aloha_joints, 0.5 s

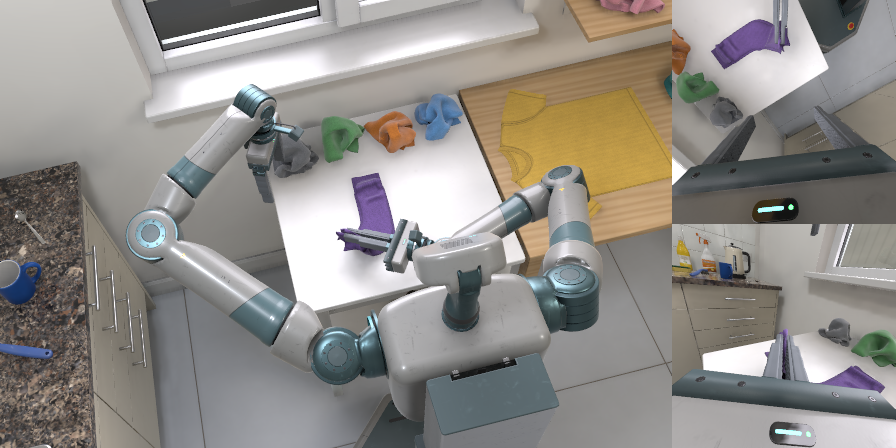R joints 64 27 -104 132 154 53 87, 487 132 890, 56 81 -16, 82 -57 0, 6. L joints 115 48 -93 102 110 -101 122, 568 286 1099, 0 0 -100, -92 40 0, 110. Torso joints 636. Base. Camera -485 254 2536, 52 -5 -85, -22 -97 -8
[2.012, 0.840, -1.630, 1.782, 1.915, -1.770, 2.131, 0.86, 1.113, 0.468, -1.824, 2.297, 2.695, 0.931, 1.510, 0.05, 0.636, 0.000, 0.000, 0.000]

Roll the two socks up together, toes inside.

[2.013, 0.840, -1.630, 1.782, 1.915, -1.770, 2.132, 0.86, 1.068, 0.642, -1.643, 2.240, 2.676, 0.413, 1.508, 0.04, 0.636, 0.000, 0.000, 0.000]
